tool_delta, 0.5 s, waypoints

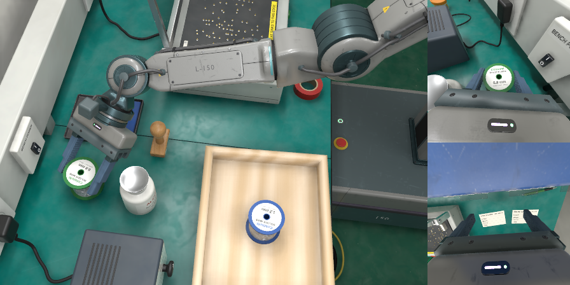R -38 629 1096, 0 100 0, 13 0 99, 110. L -224 748 350, -47 61 -64, -81 0 59, 63. Camera 808, 2 87 49, 100 -3 0

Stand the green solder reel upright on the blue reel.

R499500499500500500500 L578468443496500503490
